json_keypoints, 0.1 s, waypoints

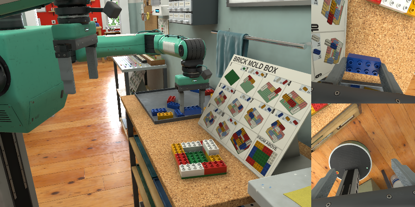R 382 -241 306, 0 0 -100, 0 -100 0, 110. L 595 152 100, -1 1 -100, -92 -40 1, 62. Base. Camera 649 -786 451, -18 92 -33, 98 18 -5
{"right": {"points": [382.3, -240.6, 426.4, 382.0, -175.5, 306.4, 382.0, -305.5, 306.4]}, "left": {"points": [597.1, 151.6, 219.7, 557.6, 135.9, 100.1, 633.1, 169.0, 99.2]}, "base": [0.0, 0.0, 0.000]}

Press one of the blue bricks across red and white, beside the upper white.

{"right": {"points": [381.7, -240.0, 426.5, 381.6, -174.9, 306.5, 381.6, -304.9, 306.4]}, "left": {"points": [601.6, 117.2, 218.9, 567.9, 101.9, 99.2, 633.3, 133.2, 98.7]}}
